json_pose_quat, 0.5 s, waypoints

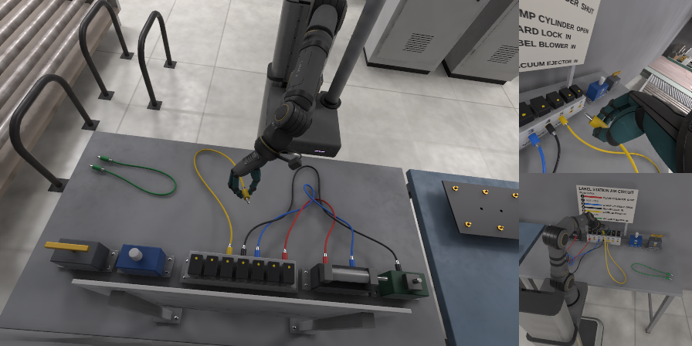R 494 -159 218, 34 9 -94, 26 -97 0, 10, tips 13 28 104, 21 51 105, 6 52 105. Base. Camera 805 -168 825, -52 6 -85, -7 99 11
{"arm": {"position": [0.494, -0.159, 0.218], "rotation": [0.021, -0.975, -0.128, -0.178], "gripper": 0.010, "thumb": [0.013, 0.028, 0.104], "index": [0.021, 0.051, 0.105], "middle": [0.006, 0.052, 0.105]}, "base": [0.000, 0.000, 0.000]}

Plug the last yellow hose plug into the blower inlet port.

{"arm": {"position": [0.493, -0.160, 0.217], "rotation": [0.022, -0.975, -0.128, -0.178], "gripper": 0.000, "thumb": [0.016, 0.047, 0.097], "index": [0.019, 0.040, 0.101], "middle": [0.005, 0.043, 0.101]}, "base": [0.000, -0.076, 0.000]}
